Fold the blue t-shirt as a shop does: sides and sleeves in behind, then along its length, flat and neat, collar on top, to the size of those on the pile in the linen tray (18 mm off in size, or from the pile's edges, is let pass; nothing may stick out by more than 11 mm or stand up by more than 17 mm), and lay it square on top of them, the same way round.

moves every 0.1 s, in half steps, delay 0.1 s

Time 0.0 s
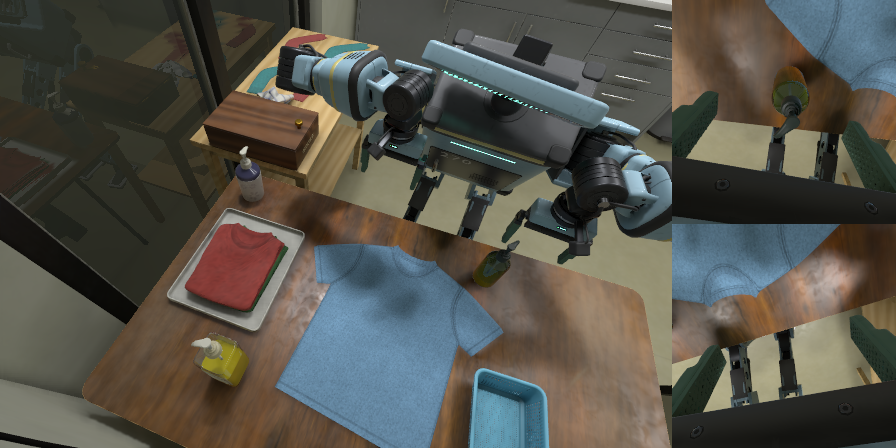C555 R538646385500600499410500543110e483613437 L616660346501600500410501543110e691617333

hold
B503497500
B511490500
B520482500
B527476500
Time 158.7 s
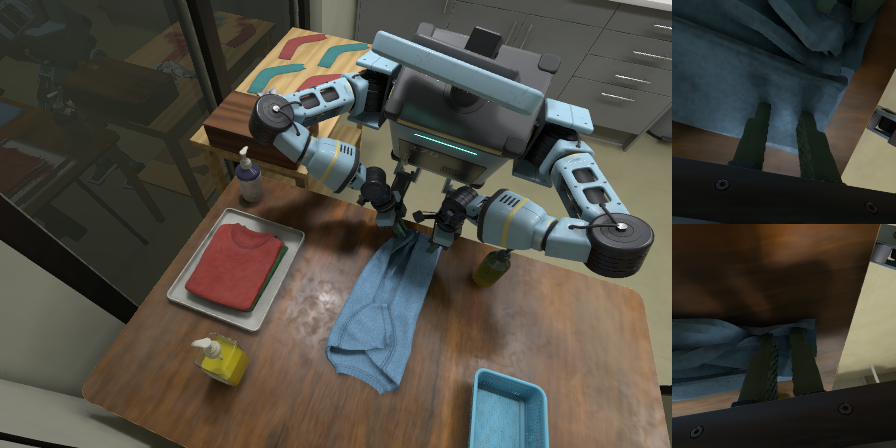C555 R562716393552584483531500595013e466636421 L581718382494600502531500595025e638633334

hold
R497502502
R492502503
R488502504
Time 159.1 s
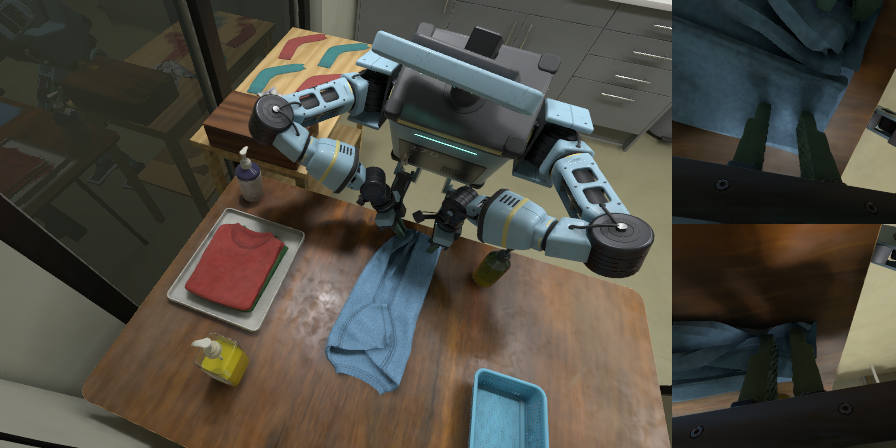C555 R561717393552584483531500595013e466636421 L581718382494600502531500595025e638633334

R486502505 L500502500
R486502505e493488510 L498502501
R485500506
R485500506 L496504501
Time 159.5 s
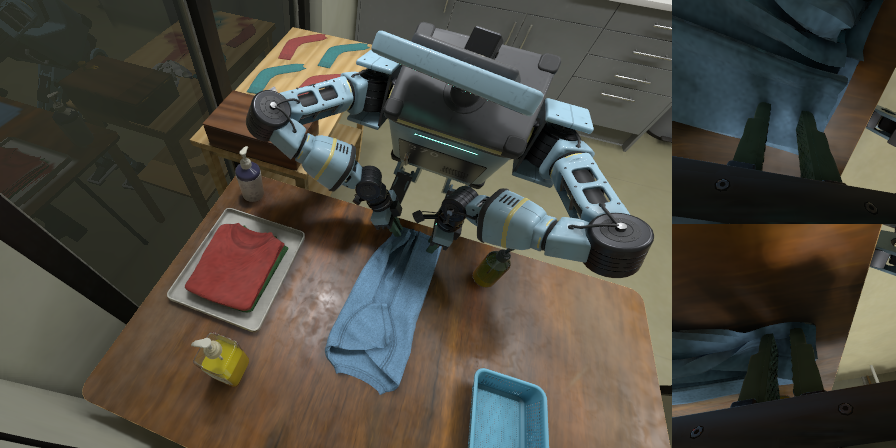C555 R558717394552584483531500595013e464635424 L581718382494600502531500595025e638633334

R483502507 L494504502
R480500507 L492502503
R480500507e483506525 L491502504
R482500506e485516526 L491504504
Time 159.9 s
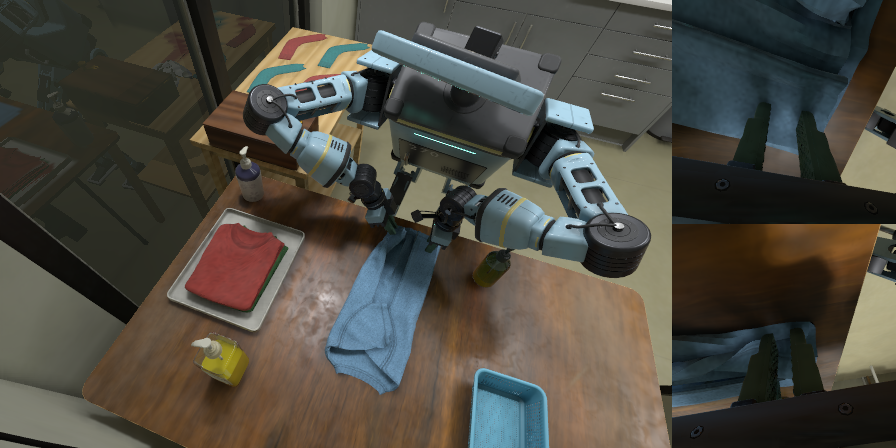C555 R554717395552584483531500595013e462634428 L580718382494600502531500595025e637633334

R482500509e481512529 L489502506
R480500507e485506526 L489502506
R480502507e486510528 L489502506e484500502
R482500506e486510528 L486502505e481494501
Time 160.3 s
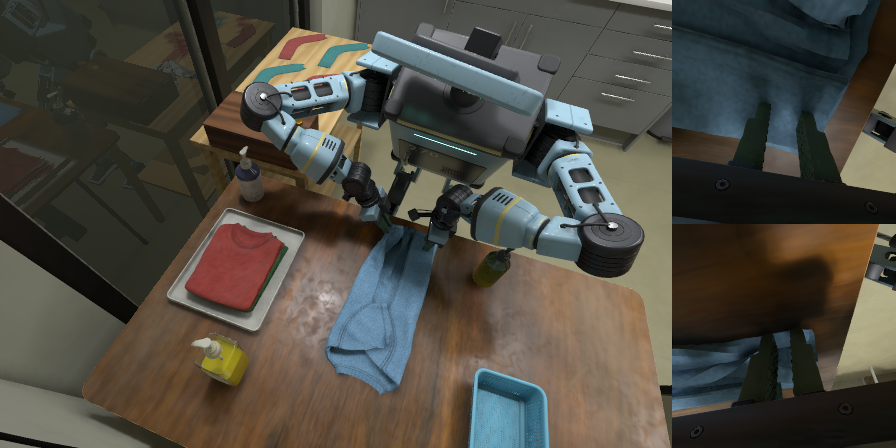C555 R550717397552584483531500595013e458636434 L578718383494600502531500595025e634634334

R482500506e487510527 L485504506
R483502507e487512527 L488502507
R485500506e489510526 L488502507
R486500505e489514526 L488502507
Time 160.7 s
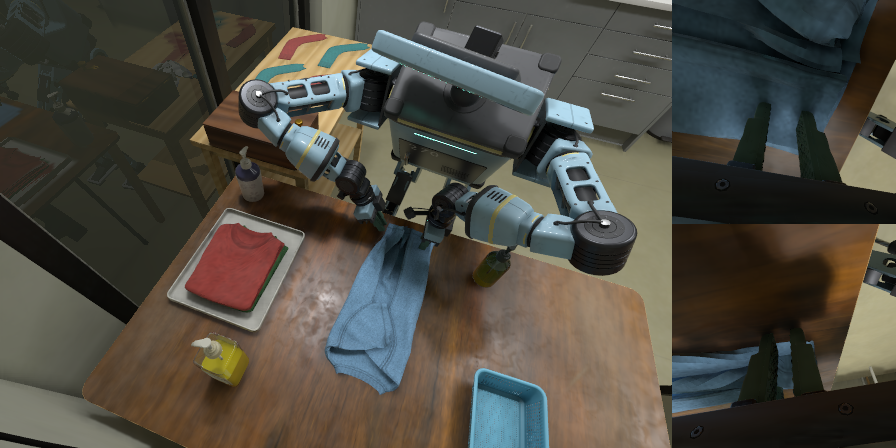C555 R546717399552584483531500595013e455639440 L576718385494600502531500595025e631633335

R488500504e491512522 L486502505
R488502504 L488504504
R491500504 L491502504
R494498502
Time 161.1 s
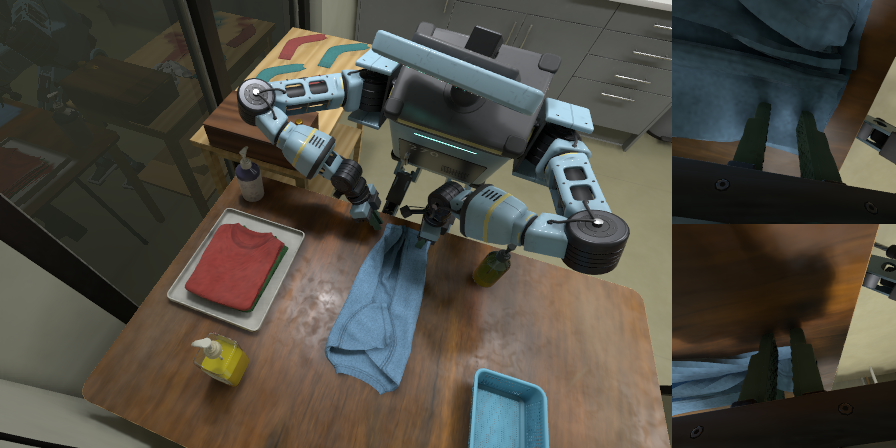C555 R543717399552584483531500595013e453641445 L573718386494600502531500595025e628633335

hold
hold
hold
R502494499
R503486498
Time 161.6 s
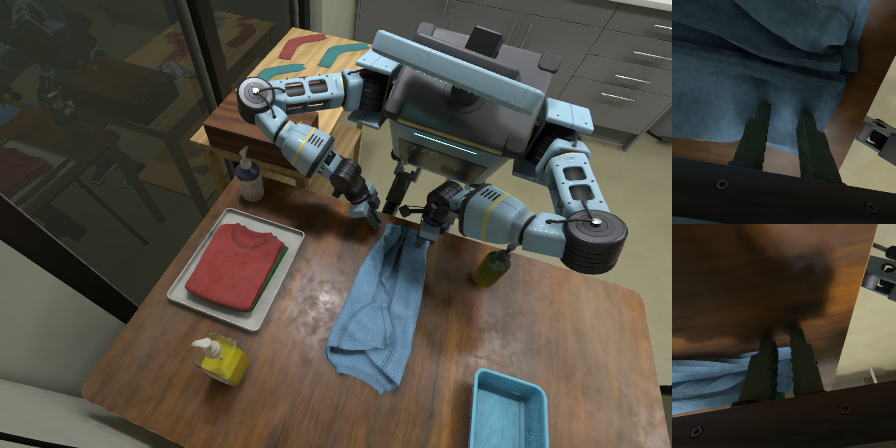C555 R543717400552584483532500595013e453640446 L573718386494600502531500595025e627633336

R506482498
R508480497
R509484496
R512488493
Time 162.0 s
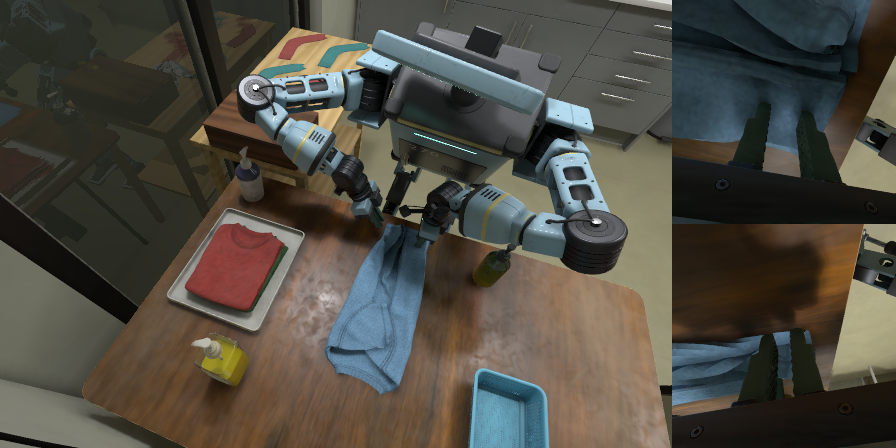C555 R544712399552584483531500595013e453639446 L573718386494600502531500595025e627633336

R519490489
R524492485
R525496487
R526498488e515492464
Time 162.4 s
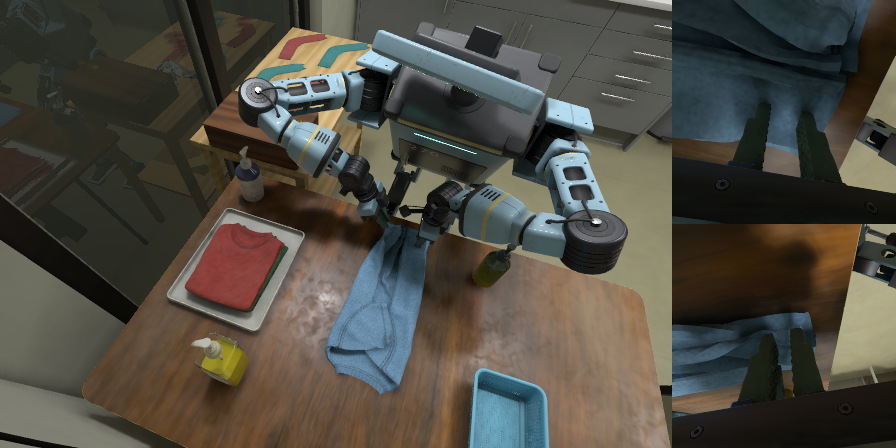C555 R549711397552584483531500595013e455638440 L573718386494600502531500595025e627633336

R526502488e518498464
R526504488e513504468
R521508492
R512512496
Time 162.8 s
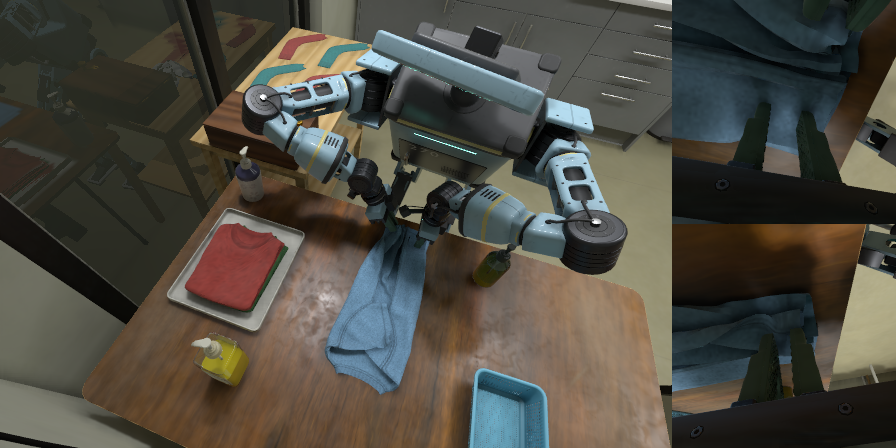C555 R555711394552584483531500595013e459637433 L573718386494600502531500595025e627633336

R505512496
R502514499
R503510500
hold
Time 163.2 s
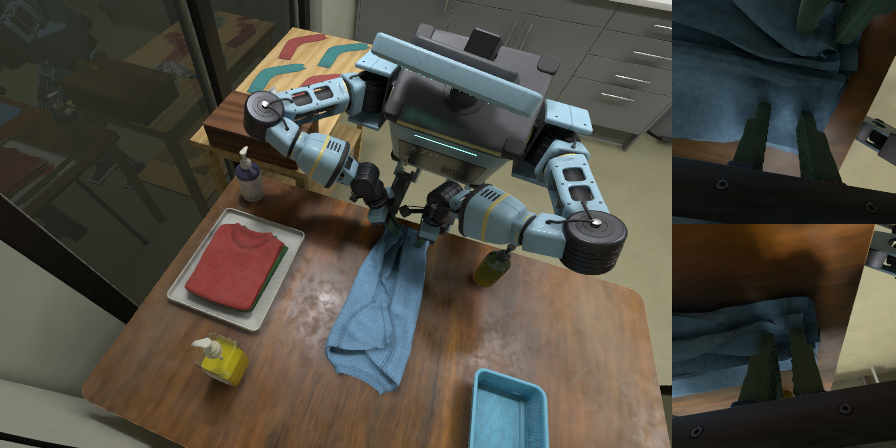C555 R556714394552584483531500595013e460640430 L573718386494600502531500595025e627634335

R500500500
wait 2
R500502500
R500504500
hold
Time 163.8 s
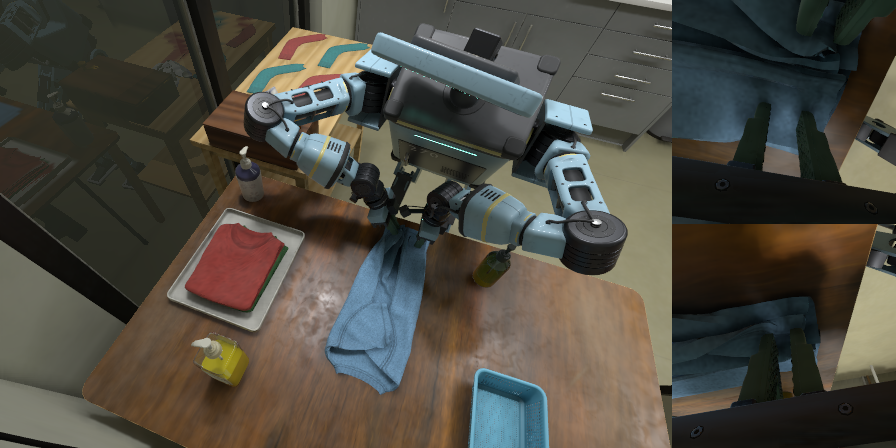C555 R556714394552584483531500595013e460640430 L573718386494600502531500595025e627634335

hold
hold
R500502500
R500504500
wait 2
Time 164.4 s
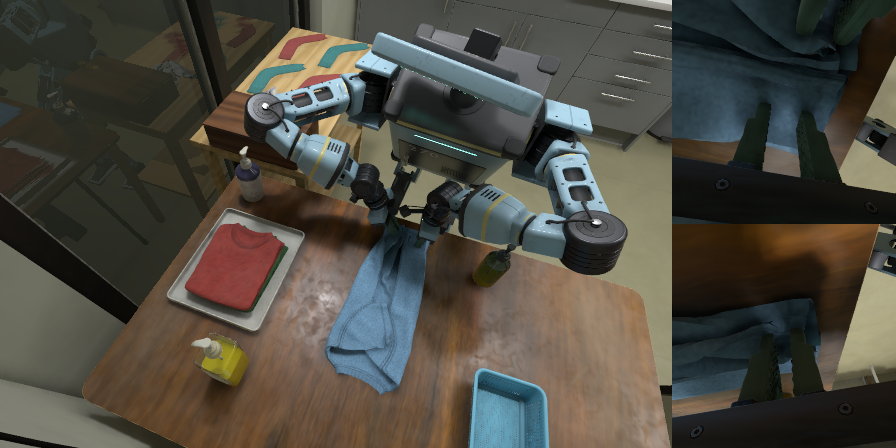C555 R556715394552584483531500595013e460641430 L573718386494600502531500595025e627634335

hold
R500502500
R500504500
hold
hold
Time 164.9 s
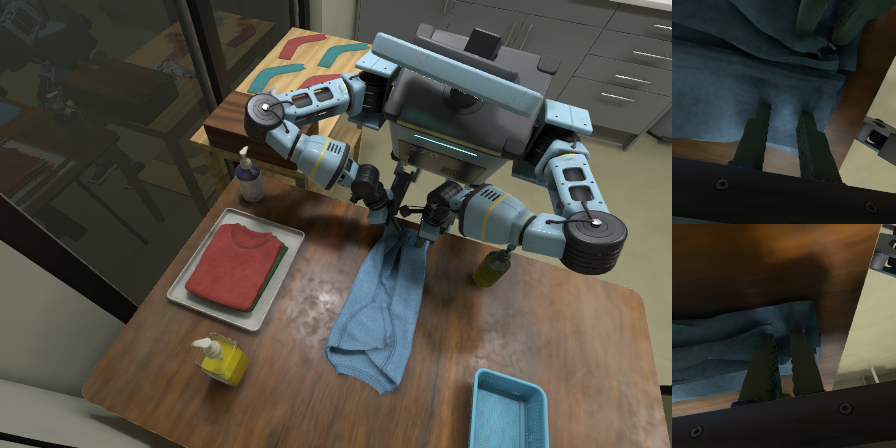C555 R556715394552584483531500595013e460641430 L573718386494600502531500595025e627634335

hold
R500504500
hold
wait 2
R496504501
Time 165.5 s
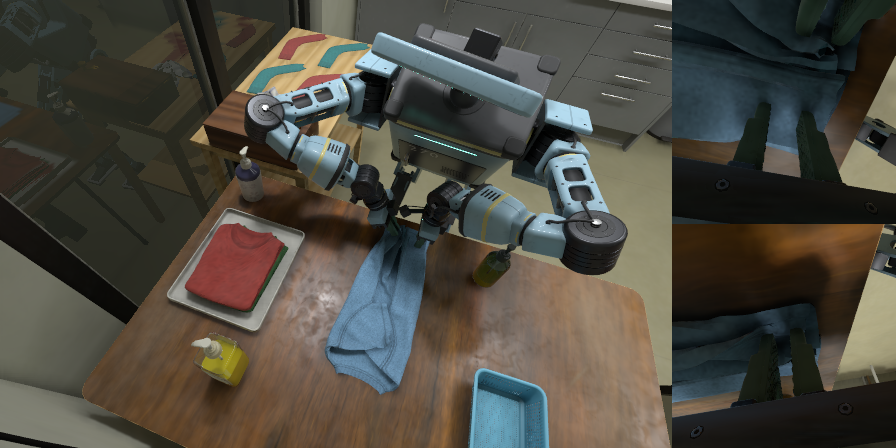C555 R556716394552584483531500595013e460642430 L573718386494600502531500595025e627634335

R492506503 L500504500
R491504504
R489504506
R486504505
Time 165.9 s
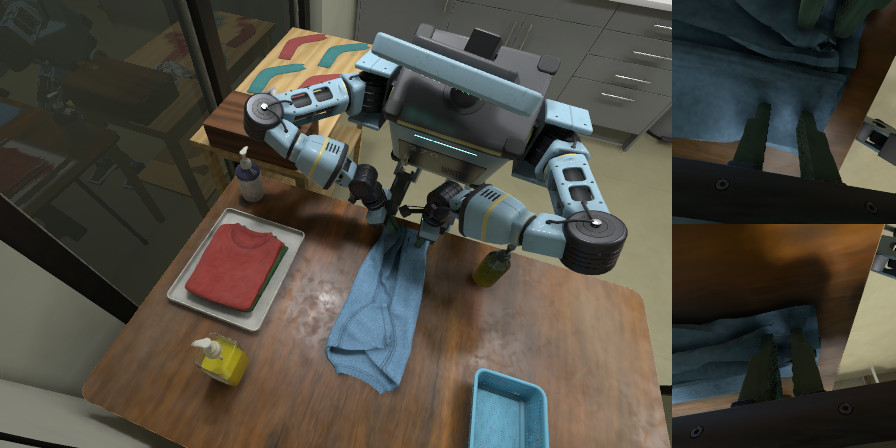C555 R555716394552584483531500595013e459642431 L573718386494600502531500595025e627634335

R486504505
R486504505
R485504506
R485504506
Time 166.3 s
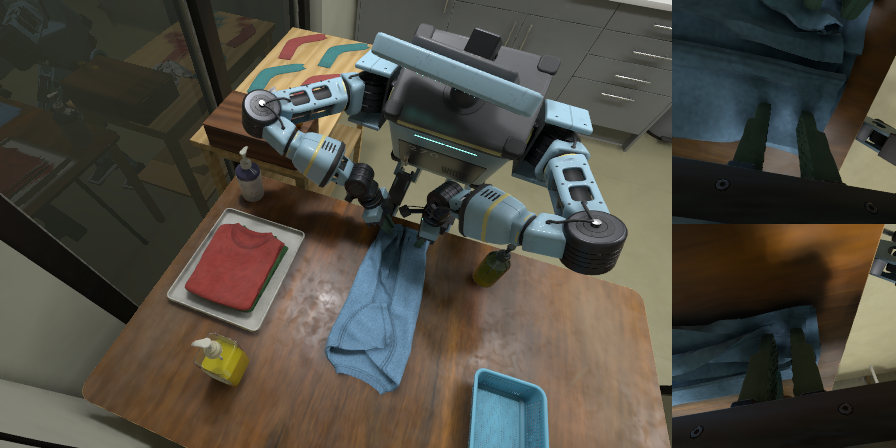C555 R552716395552584482531500595013e458642434 L573718386494600502531500595025e627634335

R485504506
R485504506
R486504505e496492511
R488504504
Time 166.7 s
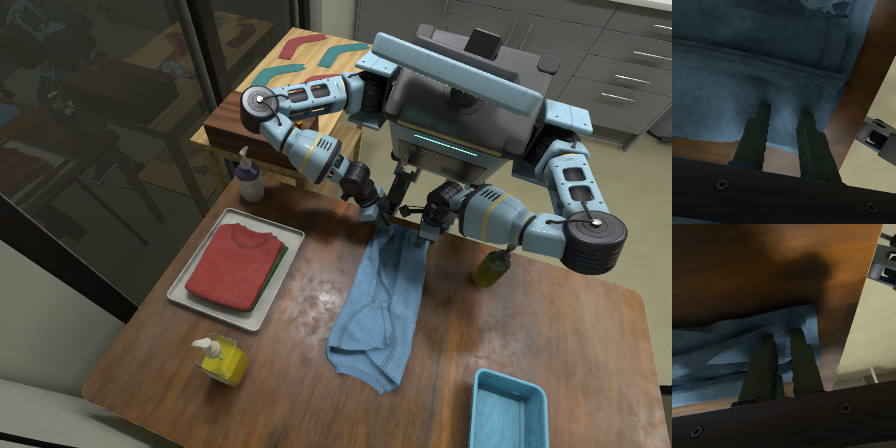C555 R549716397552583482531500595013e456641438 L573718386494600502531500595025e627634335

R488504504
R488504504
R490504503
hold
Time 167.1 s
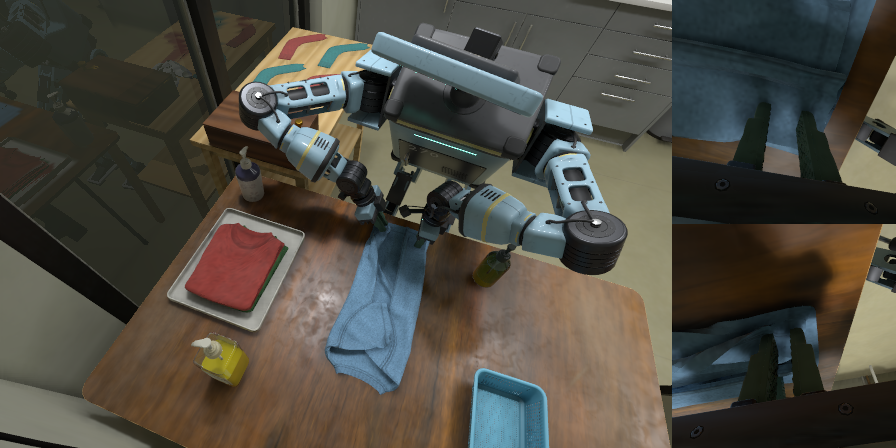C555 R547716397552584482531500595013e455640440 L573718386494600502531500595025e627634335

hold
hold
R497492502 L500494500
R497480502 L500484500
R497470500 L500474500
